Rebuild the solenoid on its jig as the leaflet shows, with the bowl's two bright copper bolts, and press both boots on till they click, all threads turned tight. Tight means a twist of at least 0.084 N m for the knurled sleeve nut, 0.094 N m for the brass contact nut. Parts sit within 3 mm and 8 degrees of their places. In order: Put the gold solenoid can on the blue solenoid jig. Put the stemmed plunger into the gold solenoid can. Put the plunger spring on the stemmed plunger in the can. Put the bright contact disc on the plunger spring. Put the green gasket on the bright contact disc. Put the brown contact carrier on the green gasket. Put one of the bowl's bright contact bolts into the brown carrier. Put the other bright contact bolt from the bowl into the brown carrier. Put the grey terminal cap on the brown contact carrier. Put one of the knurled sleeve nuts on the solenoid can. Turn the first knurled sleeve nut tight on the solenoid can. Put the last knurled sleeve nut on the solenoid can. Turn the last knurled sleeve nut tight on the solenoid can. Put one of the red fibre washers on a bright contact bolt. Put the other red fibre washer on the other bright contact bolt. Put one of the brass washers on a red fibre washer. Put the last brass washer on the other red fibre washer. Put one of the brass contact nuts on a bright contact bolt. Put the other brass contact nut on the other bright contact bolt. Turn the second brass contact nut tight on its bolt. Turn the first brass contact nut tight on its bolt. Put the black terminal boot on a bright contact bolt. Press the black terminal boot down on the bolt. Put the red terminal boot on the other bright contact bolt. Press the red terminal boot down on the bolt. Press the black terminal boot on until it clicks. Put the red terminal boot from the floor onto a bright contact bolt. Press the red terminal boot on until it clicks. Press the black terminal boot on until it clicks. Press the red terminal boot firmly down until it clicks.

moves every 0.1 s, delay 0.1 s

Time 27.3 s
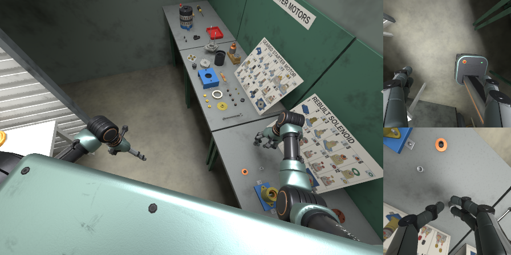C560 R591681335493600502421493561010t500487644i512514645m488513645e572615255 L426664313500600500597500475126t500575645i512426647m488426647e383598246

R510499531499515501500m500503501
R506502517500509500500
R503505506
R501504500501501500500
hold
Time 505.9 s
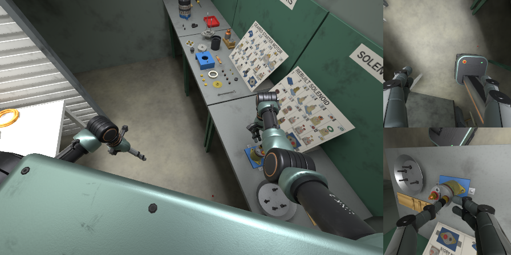C560 R585674333517591463462540583019t500481646i512517647m488517647e563600279 L426664313500600500597500475126t500575645i512426647m488426647e383598246

Rt500502500
hold
Rt500503500
hold
Rt500504500
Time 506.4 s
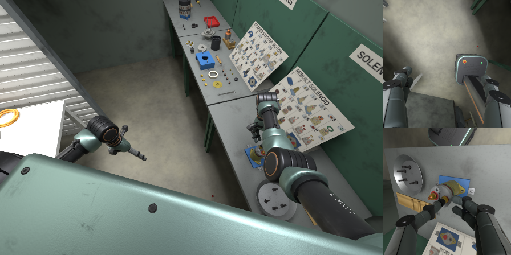C560 R585674333517592464462540583020t500480646i512517647m488517647e563599279 L427664313500600500597500475126t500575645i512426647m488426647e383598247

hold
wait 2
R500507497t500504500
R500508497501500501500
R501509497t500505499
R501510497
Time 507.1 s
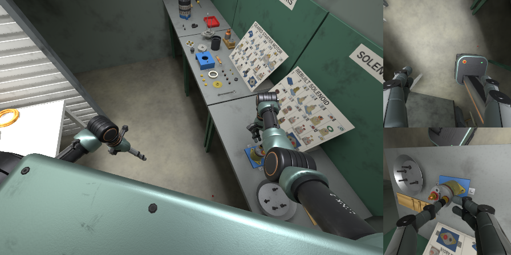C559 R585674334517592464462540583020t500480646i512517647m488517647e564599279 L427664313500600500597500475126t500575645i512426647m488426647e384598247

R501510497
hold
Rt500506499
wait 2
Rt500507499
hold
R501510497502500502500
Rt500507499
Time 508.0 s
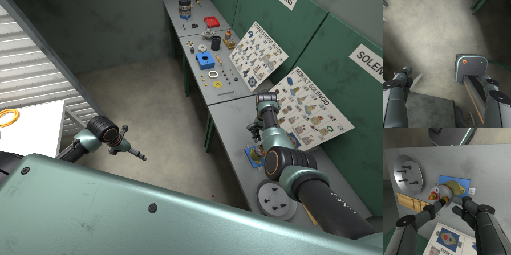C559 R585675334517591463462540583019t500481645i512517647m488517647e564599280 L427664313500600500597500475126t500575645i512426647m488426647e384598247

Rt500508499
hold
Rt500508499
R501511497t500508499
R500513496
R500514496t500509499
R499515496502499502500
hold
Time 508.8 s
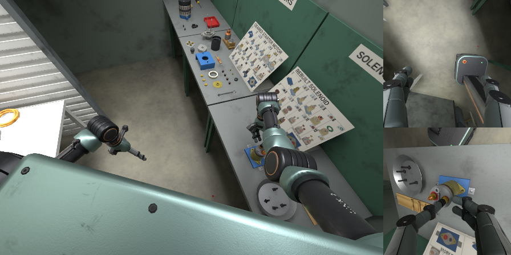C559 R586674334517592465462539584020t500480646i512517647m488517647e564599280 L427664313500600500597500475126t500575645i512426647m488426647e384598247

R500516497
Rt500510498
R501516497
R502516496t500511498
Rt500511498
R502515496
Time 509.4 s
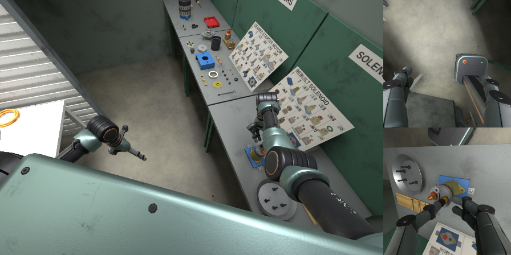C559 R586675334517592464462539584019t500481646i512517647m488517647e565599280 L427664313500600500597500475126t500575645i512426647m488426647e384598248

R502515495t500511498
hold
R500516495t500511498
R499516496
R499516497t500510498
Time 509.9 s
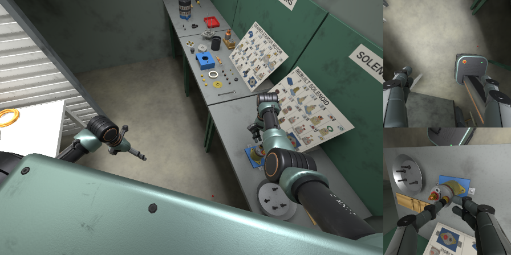C559 R586674334517592465462539584018t500482645i512517647m488517647e564600280 L427664313500600500597500475126t500575645i512426647m488426647e384598247

hold
R500516497
hold
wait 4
R500512498501500502500
R500508499500500501500
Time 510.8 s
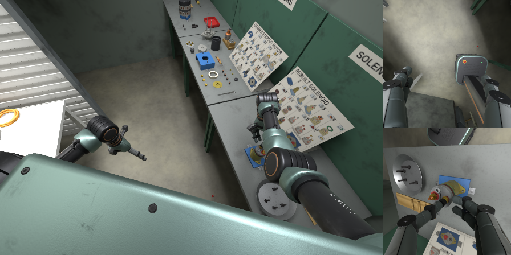C559 R586674334517592464462540584018t500482646i512517647m488517647e564600280 L427664313500600500597500475126t500575645i512426647m488426647e384598248

R500503500499500501500
R499499500
R499496500
R499494500t500507497
R499492499
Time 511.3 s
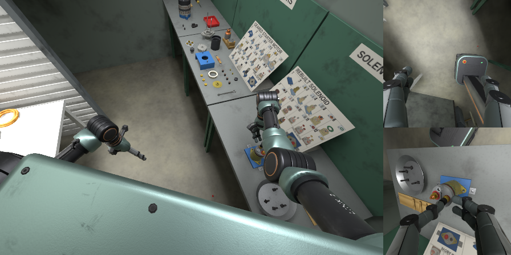C560 R585672333517591463462541583010t500490644i512517647m488517647e562600278 L426664313500600500597500475126t500575645i512426647m488426647e383597246

R500492498500500500500t500494501
R501495498t500492502
Rt500492502
hold
hold
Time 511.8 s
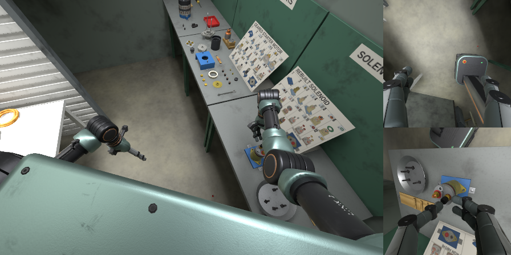C560 R585671333517591463462541583018t500482645i512517647m488517647e562601278 L426664312500600500597500475126t500575645i512426647m488426647e383597246

hold
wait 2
R501499497503497502500t500499500i500501499m500501499
R502499496505495505500
R503499493508492507500i500501500m500501500
R504498492512489509500
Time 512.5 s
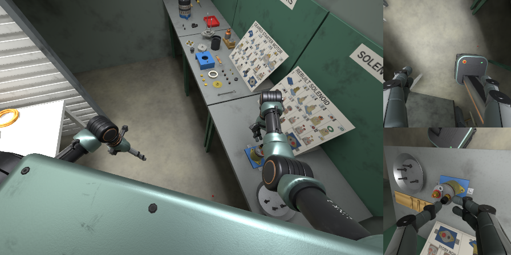C560 R585670332513595471454532583019t500481645i512518646m488518646e562606271 L426664312500600500597500475126t500575645i512426647m488426647e383597246

R505498490514488510500
R505498491514488509500
R504499492513488508500
R504499493512489507500
R503499494509492505500
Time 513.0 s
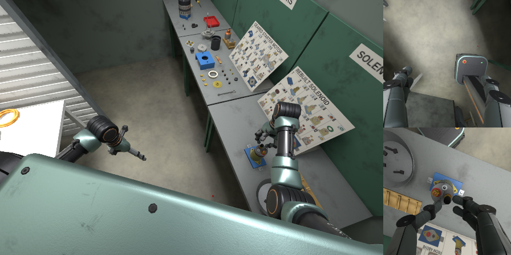C560 R587670329501600497433503574020t500481645i512518647m488518647e567616254 L426664313500600500597500475126t500575645i512426647m488426647e383597246

R502499496506495503500
hold
hold
hold
R501504499
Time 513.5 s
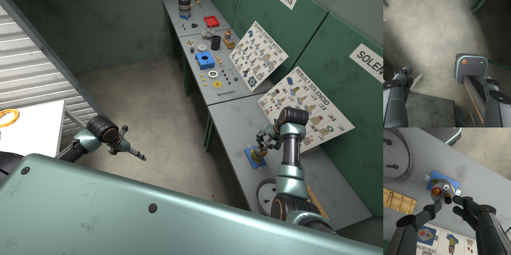C560 R587670328498600502430497571020t500481645i512518647m488518647e568618250 L426664313500600500597500475126t500575645i512426647m488426647e383598246

R501508498
R501509498
R500509499
R500506499
R500504499
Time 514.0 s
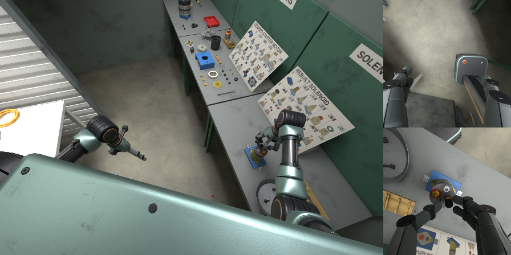C560 R587674328498600502430497571020t500481645i512518647m488518647e568618250 L426664313500600500597500475126t500575645i512426647m488426647e383598246

hold
hold
hold
Rt500505500i500495500m500494500
hold
Rt500505500i500495500m500494500
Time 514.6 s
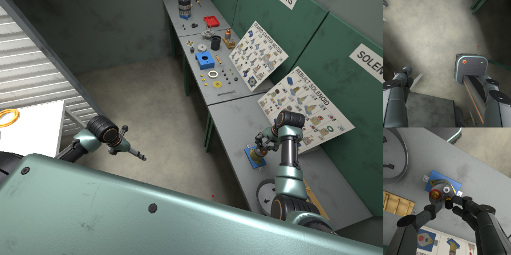C560 R587675328498600502430497571013t500484645i512515647m488515647e568618250 L426664313500600500597500475126t500575645i512426647m488426647e383598246

Rt500505500i500495500m500494500
Rt500505500i500495500m500499499
Rt500502500i500494500m500500499
Rt500501499i500499499m500497499
Rm500496499
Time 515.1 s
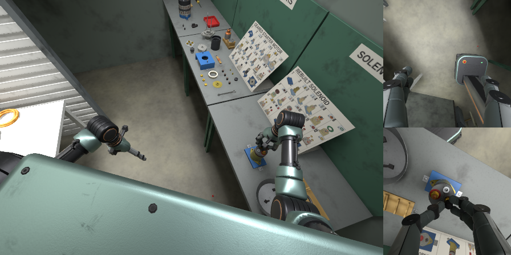C560 R587675328498600502430497571008t500487646i512511648m488513647e568618250 L426664313500600500597500475126t500575645i512426647m488426647e383598246

hold
hold
hold
hold
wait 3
R501498499
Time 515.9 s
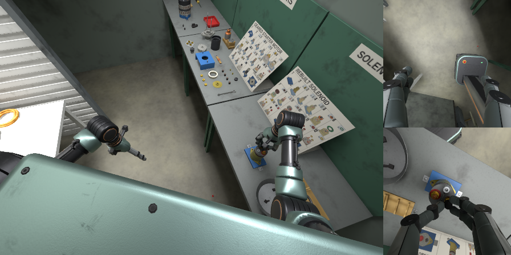C560 R587675328498600502430497571008t500487645i512512647m488512647e568618250 L426664313500600500597500475126t500575645i512426647m488426647e383598246

hold
hold
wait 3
Rm500498500
hold
hold
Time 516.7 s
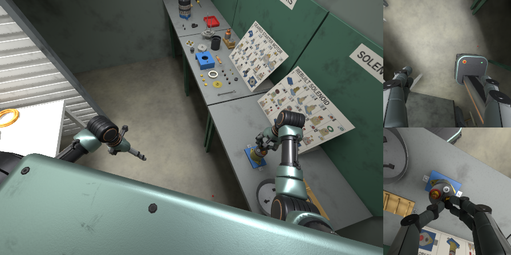C560 R588675328498600502430497571008t500487645i512512647m488512647e568618250 L426664313500600500597500475126t500575645i512426647m488426647e383598246

Rt500501500m500499500
Rt500499500i500499500m500500499
Rt500498500i500502500m500501500
Rt500497500i500503500m500503500
Rt500496500i500505500m500504500
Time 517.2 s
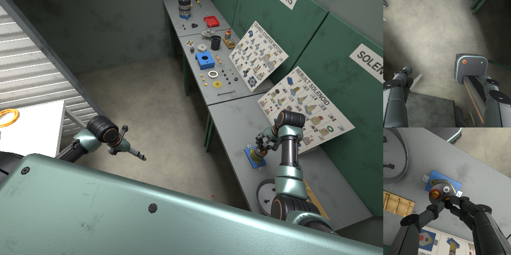C560 R588675328498600502430497571010t500486646i512513647m488513647e568618250 L426664313500600500597500475126t500575645i512426647m488426647e383598246

R500499499t500496500m500504500
Rm500504500
Rm500502500
hold
Rm500500499
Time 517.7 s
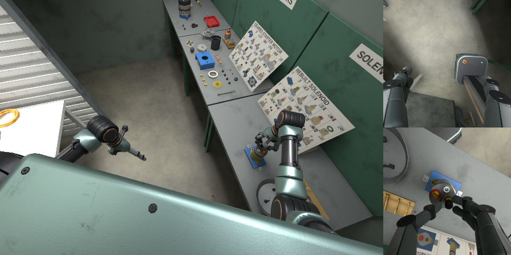C560 R587675328498600502430497571019t500481646i512518647m488518646e568618250 L426664313500600500597500475126t500575645i512426647m488426647e383598246

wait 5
Rt500505500i500494500m500496500
hold
Rt500505500i500494500m500496500
Rt500505500i500494500m500495500
Rt500505500i500497500
Rt500501500i500499499m500495500
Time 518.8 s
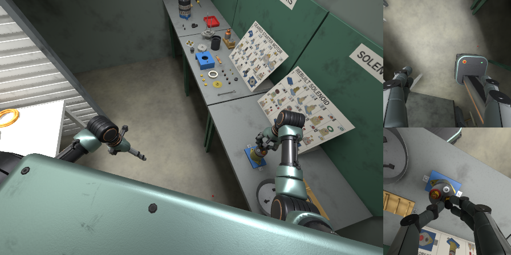C560 R587675328498600502430497571008t500487646i512512647m488513647e568618250 L426664313500600500597500475126t500575645i512426647m488426647e383598246

Rt500503498i500496498m500498499
Rt500504498i500495498
Ri500496499
hold
hold
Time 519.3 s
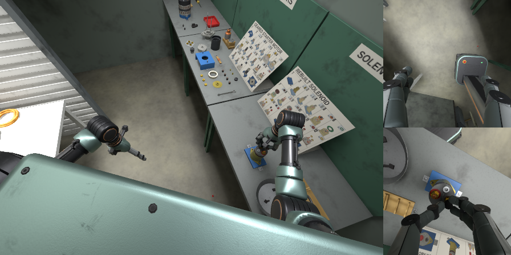C560 R587675328498600502430497571007t500488646i512511647m488513647e568618250 L426664313500600500597500475126t500575645i512426647m488426647e383598246

R500495498
R500490498
R501485499
R501481499
R500483499
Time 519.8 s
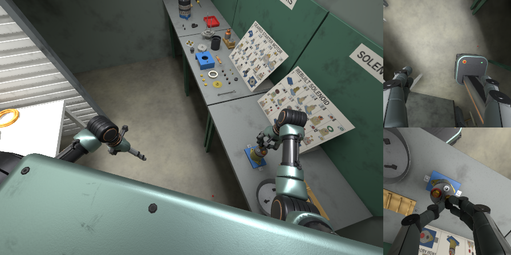C560 R588670328498600502430497571007t500488646i512511647m488513647e568618250 L426664313500600500597500475126t500575645i512426647m488426647e383598246

R500488499
R501493499
hold
hold
hold
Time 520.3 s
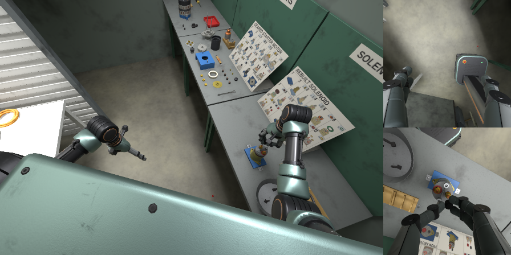C560 R588666328498600502430497571007t500488646i512511647m488513647e568617250 L426664313500600500597500475126t500575645i512426647m488426647e383598246

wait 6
R499505499
R499511499
R499514499
R500513499
R500510499
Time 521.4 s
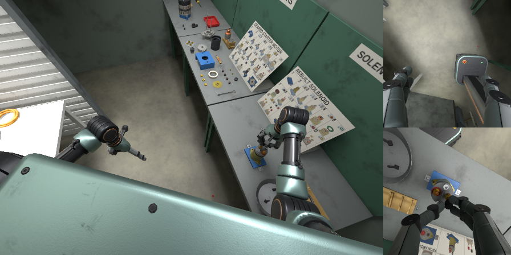C560 R587670328498600502430497571007t500488646i512511647m488513647e568618250 L426664313500600500597500475126t500575645i512426647m488426647e383598246

R500507499
R500506499501500501500
R500505499
R500503499500500500500
R500500499
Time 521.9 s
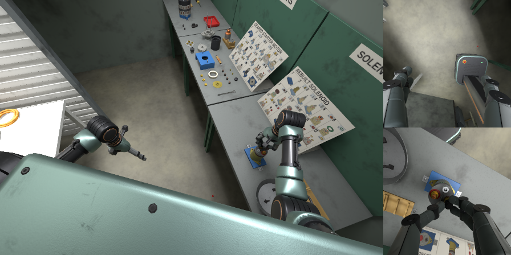C560 R587675328498600503430496571007t500488646i512511647m488513647e568618250 L426664313500600500597500475126t500575645i512426647m488426647e383598246

hold
hold
Rt500502499i500498499
Rt500501500i500499500m500499500
Rt500499500i500501500m500501500
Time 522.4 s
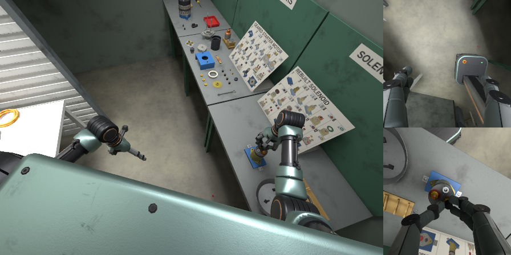C560 R587675328498600502430497571007t500487646i512511647m488513647e568618250 L426664313500600500597500475126t500575645i512426647m488426647e383598246

Rt500498500i500502500m500503500
Rt500497500i500504500m500504500
Rt500496500i500505500m500505500
Ri500505500m500502500
hold
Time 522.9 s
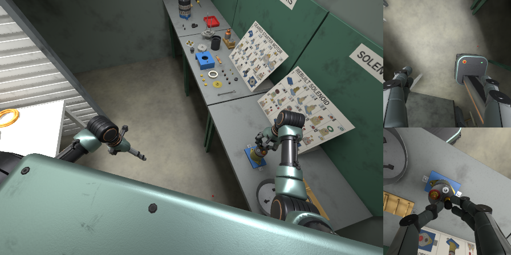C560 R587675328498600502430497571016t500483646i512515647m488517647e568618250 L426664313500600500597500475126t500575645i512426647m488426647e383598246

hold
Ri500500499
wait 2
R501494499
R500489499
R500487500497502499500
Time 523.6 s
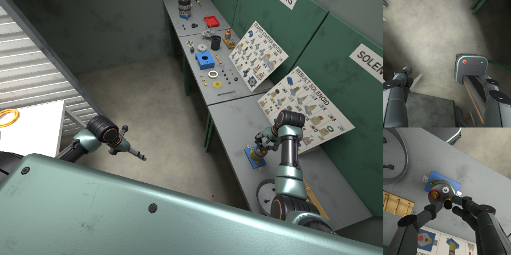C560 R587673328498600502430497571018t500482646i512517646m488517647e568618250 L426664313500600500597500475126t500575645i512426647m488426647e383598246

R499489502493506497500
R497494505489509494500
R496499507487512492500
R496501507486513491500
R497502507486512491500
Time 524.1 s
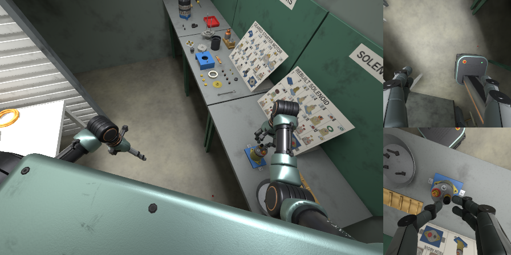C560 R586670330505599487440513579018t500482646i512517646m488517647e564613260 L426664313500600500597500475126t500575645i512426647m488426647e383598246

R497502506487511490500
R497502505489511490500
R499503502493507493500
R500503500497503497500
R500502498
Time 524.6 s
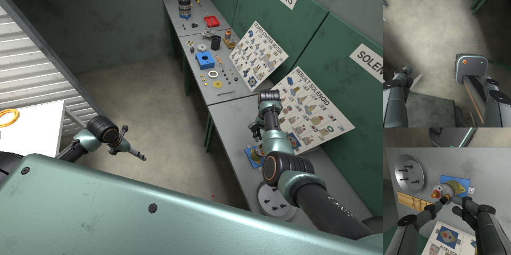C560 R585671333517592464461540583018t500482646i512517646m488517647e562601277 L426664312500600500597500475126t500575645i512426647m488426647e383597246

hold
hold
hold
hold
hold
hold
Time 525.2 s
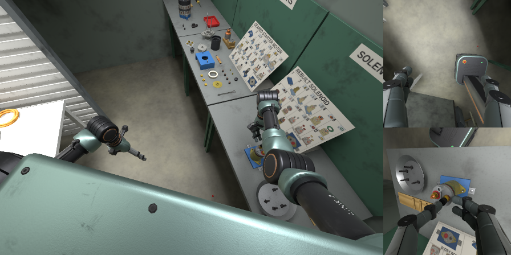C560 R585672333517591463462541583018t500482646i512517646m488517647e562600278 L426664312500600500597500475126t500575645i512426647m488426647e383597246

R501501499
R501503499
R501502499
R500502499
R500503499
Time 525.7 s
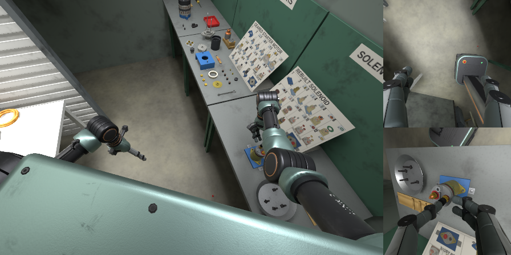C560 R585673333517591463462541583018t500482646i512517646m488517647e563600278 L426664312500600500597500475126t500575645i512426647m488426647e383597246

R500503498t500500499
hold
R501503498
R501502498
Rt500502500
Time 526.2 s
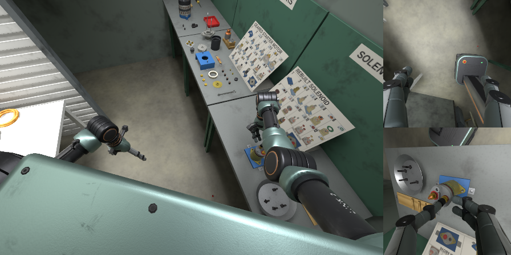C560 R585674333517591463462541583019t500481645i512517646m488517647e563599279 L426664313500600500597500475126t500575645i512426647m488426647e383598246

hold
hold
R500503498
R500504498t500502500
R500505498501500501500t500503500
R501505497
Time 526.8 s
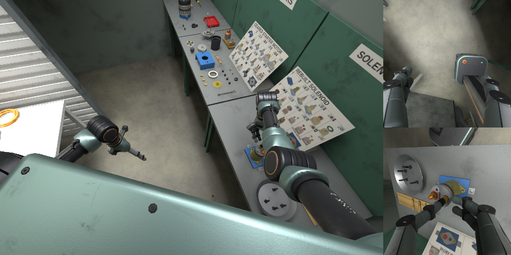C560 R585674334517591463462541583019t500481645i512517646m488517647e563599280 L426664313500600500597500475126t500575645i512426647m488426647e383598246

R501506497
Rt500504500
hold
hold
Rt500505499
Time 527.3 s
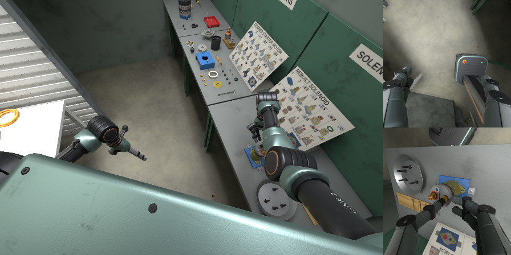C559 R585674334517591463462541583019t500481646i512517646m488517647e564599280 L427665313500600500597500475126t500575645i512426647m488426647e384598247

R500507497
R500507497501500501500
R500508497
Rt500505499
Rt500506499
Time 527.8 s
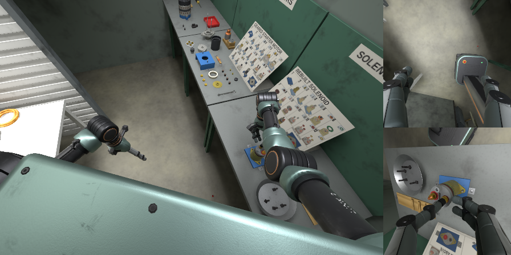C559 R585674334517591463462540583019t500481645i512517646m488517647e564599280 L427664313500600500597500475126t500575645i512426647m488426647e384598247

hold
hold
R500508498
R501509497
R501509497502500501500t500507499
R501510497
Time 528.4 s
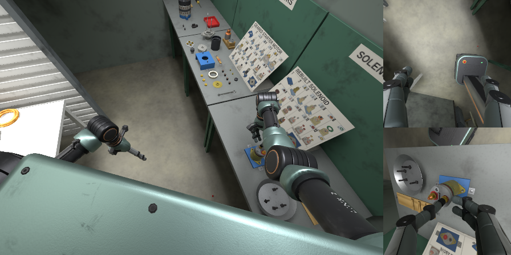C559 R586674334517592464462540583019t500481646i512517646m488517647e564599280 L427665313500600500597500475126t500575645i512426647m488426647e384598247

hold
Rt500508499
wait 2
R500508497t500508499
R500506498
R500504498500499501500
R500502499t500508498
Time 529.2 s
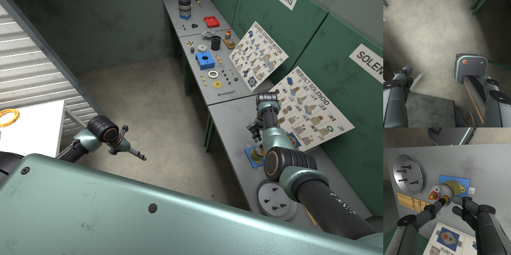C559 R585674334517592464463540584018t500482646i512517646m488517647e564599280 L427664313500600500597500475126t500575645i512426647m488426647e384598247

R500500500500500501500
R500498500
R500496499
R500495499t500505498
R499497499
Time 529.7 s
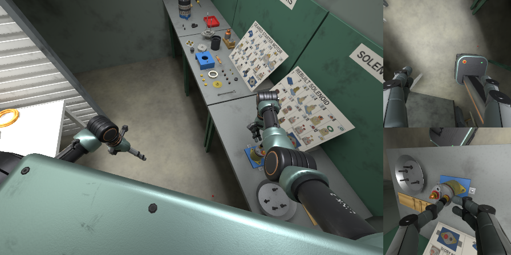C560 R585673333517591463462541583013t500487645i512517646m488517647e563600279 L426664313500600500597500475126t500575645i512426647m488426647e383597246

R500498499500500500500t500496500
Rt500494501
hold
Rt500497501
hold
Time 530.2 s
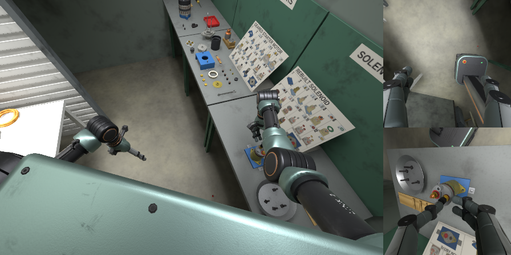C560 R585672333517591463462541583017t500483645i512517646m488517647e563599279 L426664312500600500597500475126t500575645i512426647m488426647e383597246

hold
hold
R500500497
hold
R501499498
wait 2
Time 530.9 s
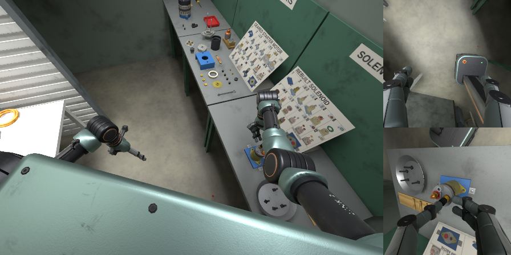C560 R585672333517591463462541583018t500482646i512517646m488517647e563600278 L426664312500600500597500475126t500575645i512426647m488426647e383597246

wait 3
R500501499
R500503499
R500504498
R500504498
R500503498
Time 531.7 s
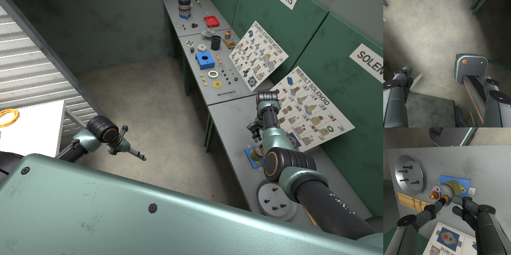C560 R585674333517591463462541583018t500482646i512517646m488517647e563599279 L426664312500600500597500475126t500575645i512426647m488426647e383597246

hold
hold
hold
hold
hold
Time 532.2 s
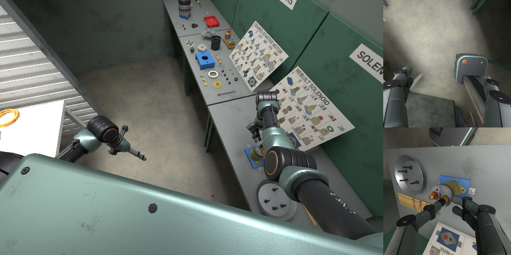C560 R585674333517591463462541583019t500481646i512517646m488517647e563599279 L426664313500600500597500475126t500575645i512426647m488426647e383598246

hold
Rt500502499
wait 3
Rt500503500
R500502498
R501504498501500501500
R501506497502500501500
R501508497
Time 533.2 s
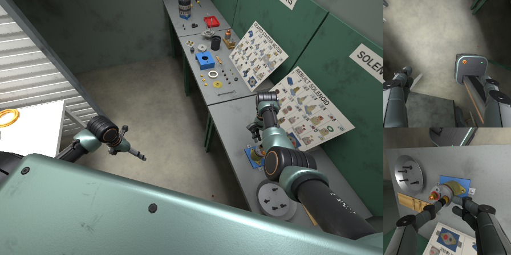C560 R585674333517591463462541583019t500481646i512517646m488517647e563599279 L426664313500600500597500475126t500575645i512426647m488426647e383598246

R501510497t500504500
R501512497501500501500
R501512496
R501512496
R501512496501499502500t500506499
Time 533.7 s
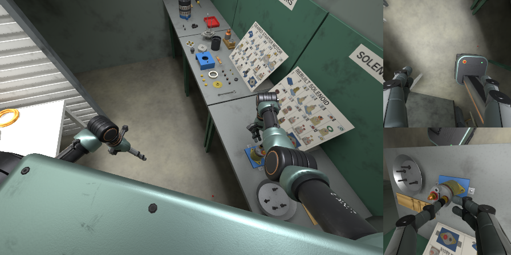C559 R586675334517592464463540584020t500480646i512517646m488517647e564599280 L427665313500600500597500475126t500575645i512426647m488426647e384598247

hold
hold
R501514496502500502500t500507499
R501515496t500507500
R501516495t500508500
